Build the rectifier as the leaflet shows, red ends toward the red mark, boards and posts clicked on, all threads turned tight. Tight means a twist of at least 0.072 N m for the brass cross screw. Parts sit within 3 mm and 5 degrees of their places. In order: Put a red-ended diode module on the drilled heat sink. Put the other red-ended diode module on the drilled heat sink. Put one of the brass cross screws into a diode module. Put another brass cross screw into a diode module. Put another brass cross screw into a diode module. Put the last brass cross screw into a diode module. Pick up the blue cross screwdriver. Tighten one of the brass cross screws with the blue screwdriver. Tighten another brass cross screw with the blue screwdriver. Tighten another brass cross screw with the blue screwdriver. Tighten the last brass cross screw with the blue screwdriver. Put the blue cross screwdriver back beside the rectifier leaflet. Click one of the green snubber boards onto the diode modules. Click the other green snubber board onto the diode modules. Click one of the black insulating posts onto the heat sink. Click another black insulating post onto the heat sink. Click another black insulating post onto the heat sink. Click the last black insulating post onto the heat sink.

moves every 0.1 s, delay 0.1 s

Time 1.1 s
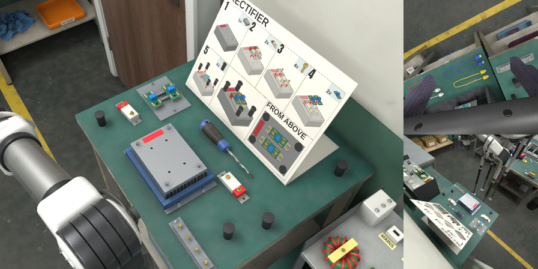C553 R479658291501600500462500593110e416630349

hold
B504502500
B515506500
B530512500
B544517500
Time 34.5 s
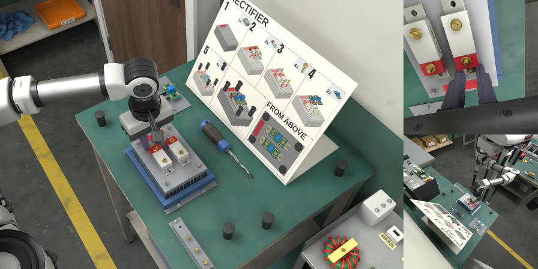C553 R474710399499600501418500443017e388658375

R502481496
R504480491
R509483480
R513486469500500500503
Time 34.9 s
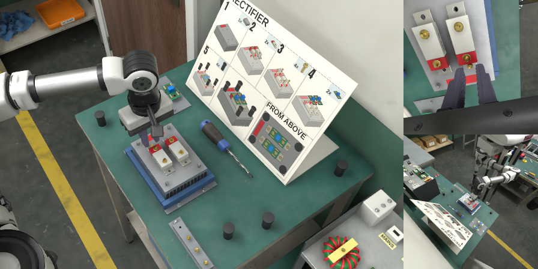C553 R475703397499600501418500443017e388655375

R519490458
R522493451
R523497448
R523501446
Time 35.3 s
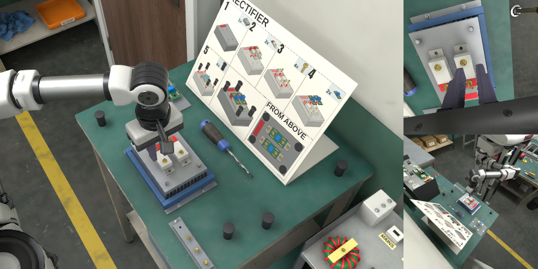C553 R482699382499600501418500443017e392650376

R524505446
R524508447
R522515449
R520521452
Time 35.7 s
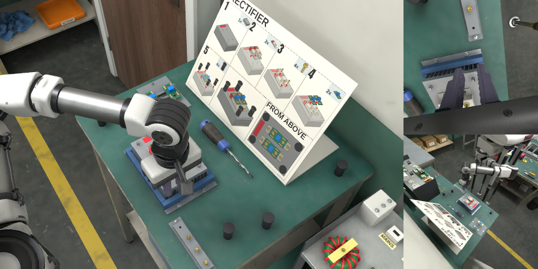C553 R491701360499600501418500443020e404646380

R516526462
R511529474
R506526487
R502520495
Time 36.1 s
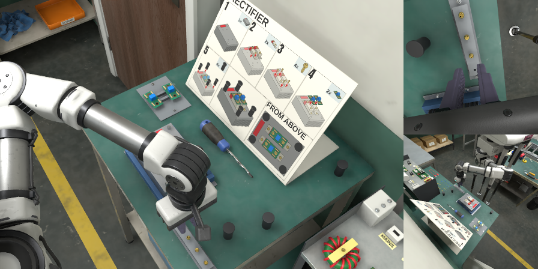C553 R498710345499600501418500443020e417646383

R501511499
R500505500
hold
hold
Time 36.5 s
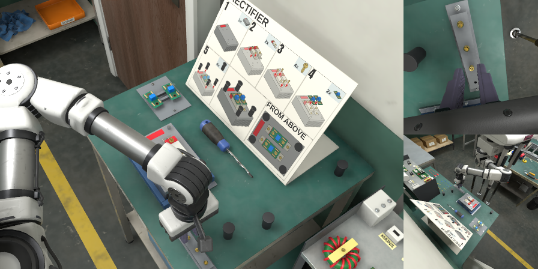C553 R498716343499600501418500443020e419648384

hold
R500506500
R500513500
R499515500
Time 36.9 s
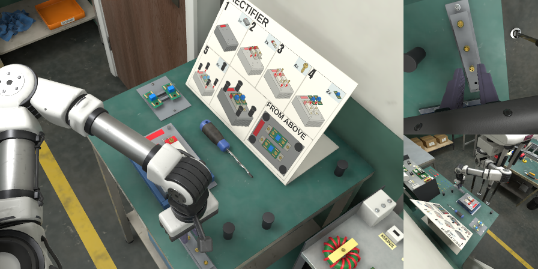C553 R498718343499600501418500443020e419649384

R499512500
R499507500
R500503500
hold
